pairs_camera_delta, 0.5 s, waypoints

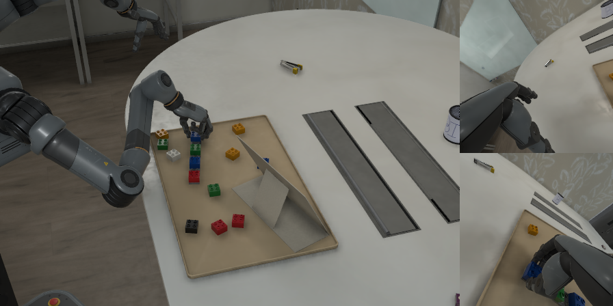R -106 -61 1911, 1 78 63, 100 0 0, 25, tips 17 25 123, 25 66 125, 6 66 124, -14 43 56. L -256 -355 1934, 0 79 62, -68 45 -57, 96, tips 17 13 122, 29 -106 123, 6 -107 125, -18 -107 121. Camera 2225, 0 -79 -62

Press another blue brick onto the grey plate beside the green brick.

R: position x=+0 y=+11 z=+8 rotation rx=-0.2 ry=-0.2 rz=+0.2 grip=-15 thumb thumb_x=+4 thumb_y=+37 thumb_z=-16 index index_x=-2 index_y=-21 index_z=-7 middle middle_x=+0 middle_y=-18 middle_z=-8 ring ring_x=+0 ring_y=+0 ring_z=+0 | L: position x=+1 y=+0 z=+1 rotation rx=+0.0 ry=+0.0 rz=+0.1
